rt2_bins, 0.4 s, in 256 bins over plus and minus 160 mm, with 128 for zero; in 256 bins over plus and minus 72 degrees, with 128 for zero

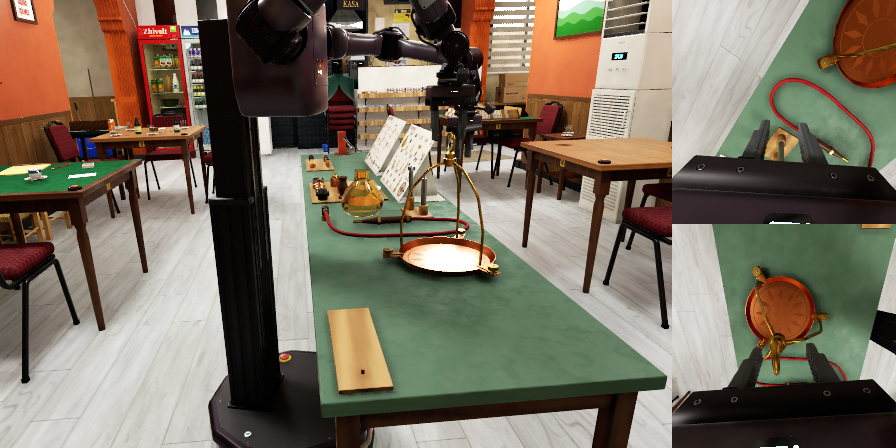R 450 20 341, 0 0 -100, -94 -33 0, 58. L 515 322 242, 0 0 -100, -71 -70 0, 37. Base. Camera 381 -1182 492, -17 94 -31, 98 17 -3

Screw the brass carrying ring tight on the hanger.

0 132 135 129 128 128 127 214 128 128 128 128 128 128 169 128 128 128
